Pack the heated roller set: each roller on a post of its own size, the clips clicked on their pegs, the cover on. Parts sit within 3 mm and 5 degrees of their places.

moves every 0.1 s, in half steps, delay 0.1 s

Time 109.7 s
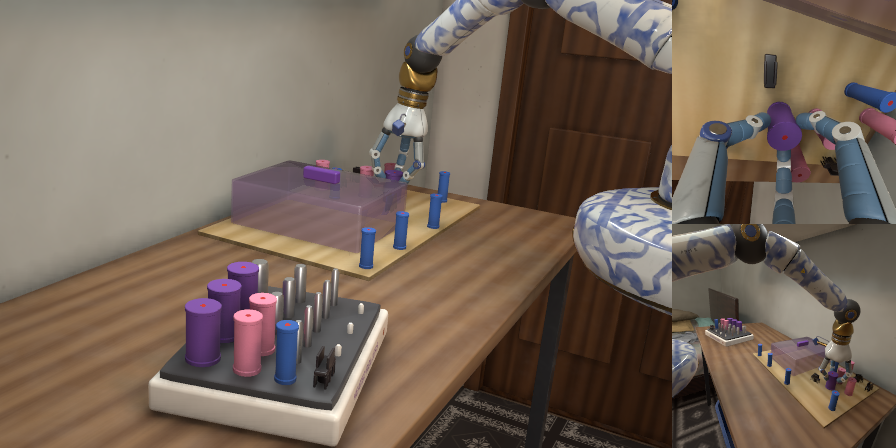C519 R537599623486599500433490573033t500474647i521512647m479512646e582498560

R500496500i487492494
R499486498m513492494
R499470494
R498444488e496468477
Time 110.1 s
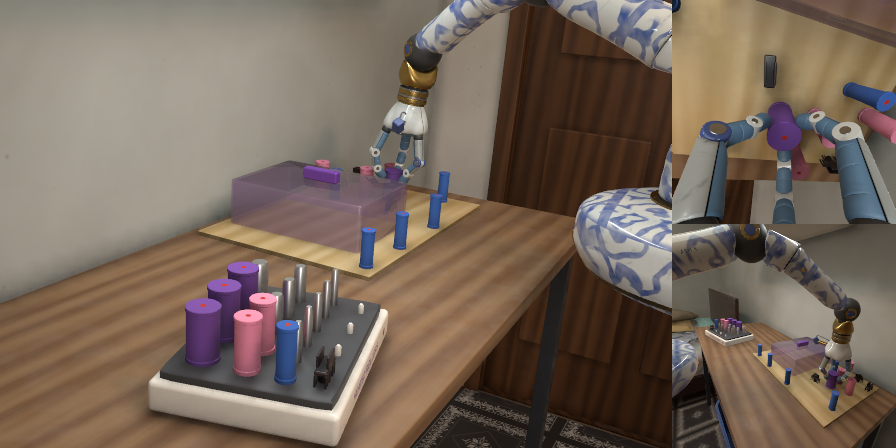C519 R537597622486599500433490573033t500475646i520512646m479512646e582497560

R494422481e500454468
R488410466
R483412450499500498500
R474428430
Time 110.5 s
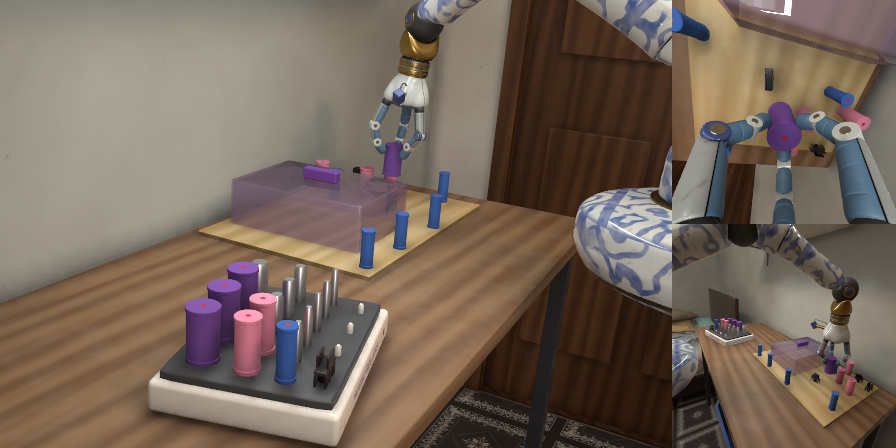C519 R536584618485599501433490573033t500475646i520512646m479512646e582488553

R467448413
R463468402
R463482397
R462492395
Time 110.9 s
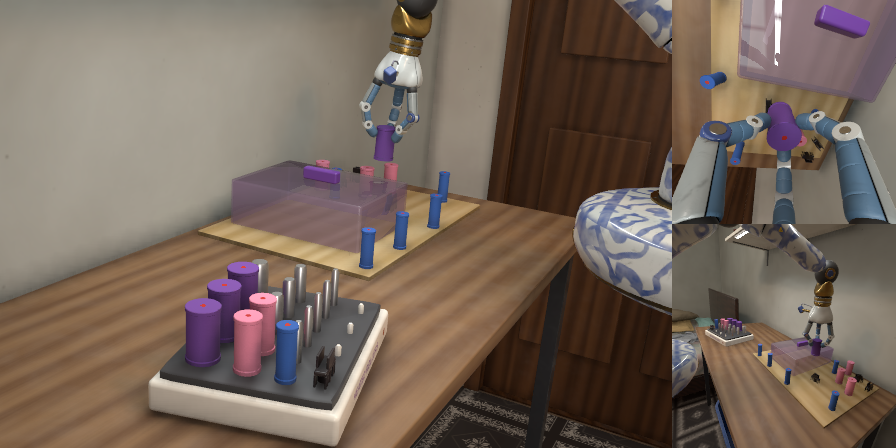C519 R528572599486599501433490573033t500475646i520512646m479512646e582476541

R462496395
R462496395
R462496395
R462498395
